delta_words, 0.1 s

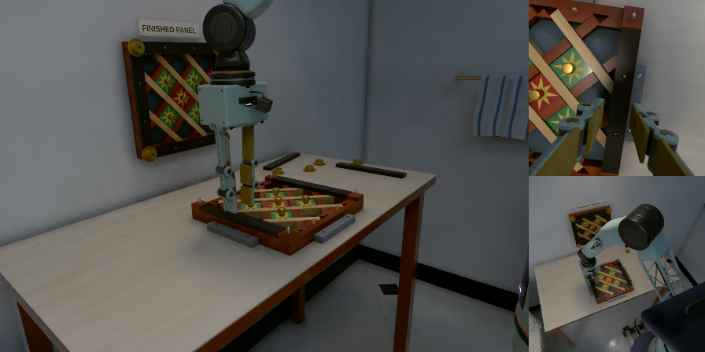R -64 277 756, 0 100 0, -66 0 -75, 40. Base. Camera 359, -1 29 96, 100 3 0

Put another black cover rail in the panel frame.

R right 28 up 22 away 31 tipaway 0 open 3 B500500500
